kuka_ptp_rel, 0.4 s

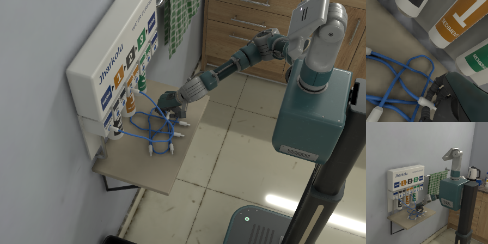R joints 36 46 -68 102 16 -61 60, 523 -154 15, 1 -8 -100, 100 6 0, 1, tips 18 34 106, 20 57 108, 6 44 65, -10 41 58, -21 40 52. Torso joints 758. Camera 102 870 1436, 20 -57 -80, -94 -34 1

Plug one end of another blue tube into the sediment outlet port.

PTP_REL {A1 0.50, A2 -3.68, A3 -0.29, A4 -4.00, A5 3.14, A6 6.47, A7 -4.06}
GRIP(0.0)
SET_middle({middle_x 0.0, middle_y 1.0, middle_z -1.1})
SET_ring({ring_x -0.4, ring_y 0.9, ring_z -1.1})
SET_little({little_x -0.5, little_y 1.3, little_z -1.1})
